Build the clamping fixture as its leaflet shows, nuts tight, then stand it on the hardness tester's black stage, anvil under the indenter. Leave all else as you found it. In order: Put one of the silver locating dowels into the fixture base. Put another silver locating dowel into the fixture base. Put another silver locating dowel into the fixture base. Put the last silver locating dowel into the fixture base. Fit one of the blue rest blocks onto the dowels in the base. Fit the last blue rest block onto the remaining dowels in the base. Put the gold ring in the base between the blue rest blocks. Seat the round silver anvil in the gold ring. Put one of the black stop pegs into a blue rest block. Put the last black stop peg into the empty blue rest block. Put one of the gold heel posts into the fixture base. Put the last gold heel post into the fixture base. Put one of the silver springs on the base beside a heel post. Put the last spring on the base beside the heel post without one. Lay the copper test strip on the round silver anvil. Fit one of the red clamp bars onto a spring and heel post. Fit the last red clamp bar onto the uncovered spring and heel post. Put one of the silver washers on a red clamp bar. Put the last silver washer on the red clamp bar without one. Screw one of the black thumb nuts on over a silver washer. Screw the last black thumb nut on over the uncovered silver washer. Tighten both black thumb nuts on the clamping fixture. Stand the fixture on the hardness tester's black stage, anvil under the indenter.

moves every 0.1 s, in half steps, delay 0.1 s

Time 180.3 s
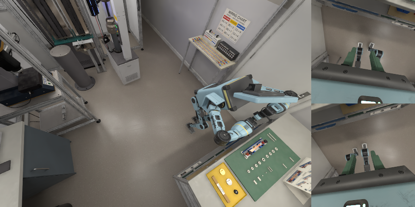C560 R709767333499600499412499453045e639714303 L770770362500600500411500454042e835713404

B462499500
B472499500
B483500500
R502502496
hold
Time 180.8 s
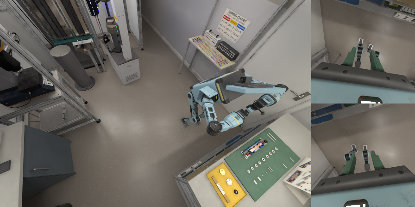C560 R701767348499600499412499453045e632714315 L762770377500600500411500454042e829713415

hold
hold
hold
hold
hold
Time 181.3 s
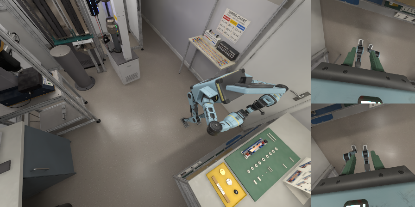C560 R702767347499600499412499453045e633714315 L762770376500600501411500454042e829713415

R500500497 L500500497
R506500491496500498500 L505500489496500498500
R512502479493498493500 L509500479492500496500
R524502458486496488500 L519502457486498490500
R535502436478494484500 L528502436478496486500
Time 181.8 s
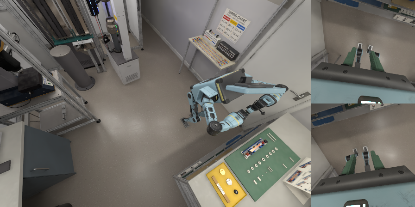C560 R704768344503600495412500452045e632714315 L764770373502600496411500454042e828713414

R545504416470492479500 L537500414469496481500e491490487
R553504403467492474500 L544500400464496477500
R557502395464492474500e492514499 L546498393461496476500
R558500392463492475500e496514498 L548498392461498476500
R559498394460492475500e498516497 L550496391459498478500
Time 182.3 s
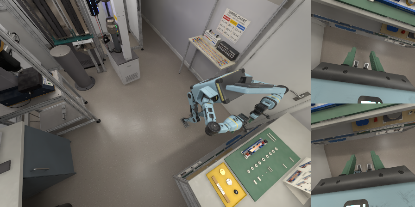C560 R718768319524592469416503446045e630718314 L775770347521592467413502451042e825712409

R559498394460492475500 L547496390459496478500
R559498396460490475500 L546496393459496478500
R557498400463492475500e505528497 L544494397459498478503
R549498413466494477500e508526497 L537494412464498481500
R540496429470494482500e510524497 L529496427471498484500
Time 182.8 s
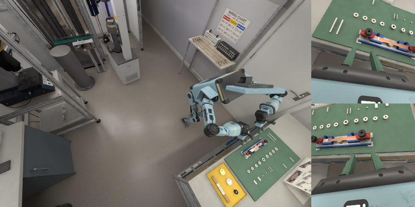C560 R733768290545568442421501439045e632725313 L787769318539568438415501448045e821717402

R526498454479496488500e506518498 L519498452480500490500
R516498474488498494500 L512498472488500494500
R508500487495500496500 L506498488493500497500
hold
R502498499499500498500 L499500498
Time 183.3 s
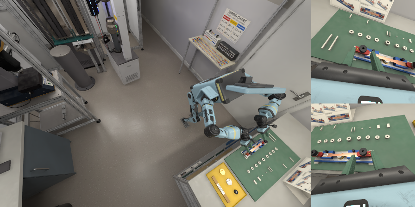C560 R738768281551556435422499437045e634728313 L791769309544557430415500447045e820719400

R500498500
hold
hold
R505506497 L504506495
R509512491 L506514488
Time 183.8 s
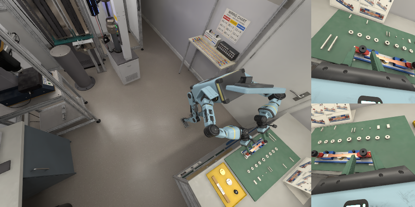C560 R738768281551556435422499437045e634728313 L791769308543557430415500447045e820719400

R514520485502502499500 L510524480502500499500
R518524480 L513528476
R518526477 L514528475
R518524480 L515524477
R514518485 L512520482
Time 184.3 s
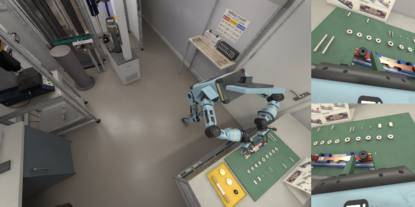C560 R743774276551556435421500438045e639732313 L794776302544557430415501447045e818724397

R507514490 L506514488
R504506495 L504506495
L502502499
hold
R500500500500500500460 L500500500500500500460
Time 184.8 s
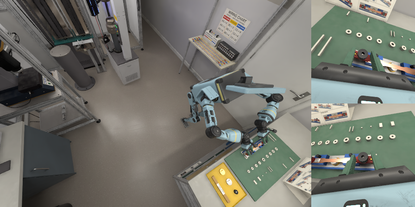C560 R744776274551556435421500438045e640733313 L795778300544557430415501447045e818725397

R500500500500500500460 L500500500500500500460
R500500500500500500460 L500500500500500500460
R500500500500500500469
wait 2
R500498500
R500492500 L500494500
R500486500 L500486500
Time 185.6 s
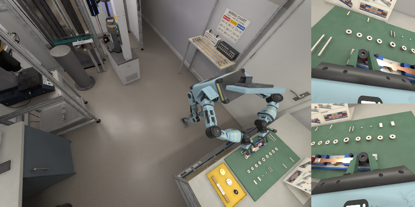C560 R744776274551556435422500438028e640733313 L796778300544557431415501447027e818725397

R500476500e497480500 L500476500
R500466500 L498466501
R498454501 L498452501
R497442500 L497444500
R493428493 L493430493
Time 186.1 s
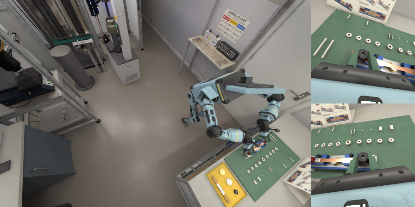C560 R744767274551557435422500438028e639728313 L796769300544557431415501447027e818720398

R488422484e488462504 L486422488e485456496
R481422474e484458504 L478420476
R474424464e479462505 L472424468498502497500
R470428458 L468428462
R469428453 L467428457
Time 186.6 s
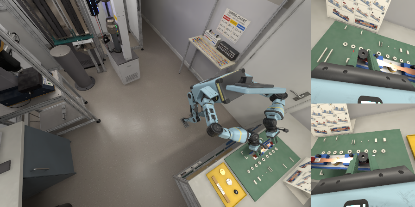C560 R739748266552557436422500437028e634718314 L790750292544557431416501446027e810710393

R469430453 L467430457
R469430453 L467432457
R470436458e492476506 L468438462
R473444463e490478507 L471444467
R481458474e498484504 L479458478
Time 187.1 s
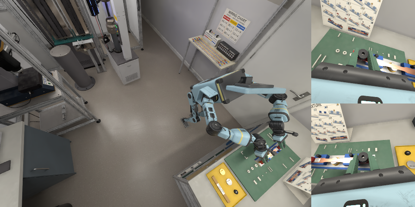C560 R731732254552557436422500437028e631712315 L782734280545557431416501446027e797705385

R488470484e501490502 L488470487
R495484493e498498501 L495486496
Re498498501
L498496504500502500500
hold
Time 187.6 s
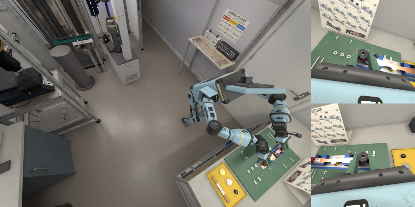C560 R730728252552557436422500437028e631711316 L781730278545557431416501446027e794703384

hold
hold
R500496503 B500500497
B500500491
B500500485
B500500479
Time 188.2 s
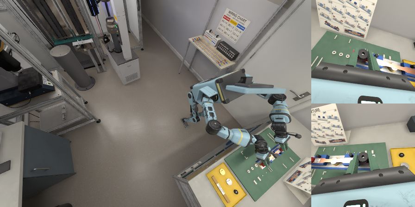C560 R725728251550557435421500439028e628711317 L777730276543557430414501448027e793703381

L498496504 B500500473
B500500467
B500500462
B500500457
B500500452
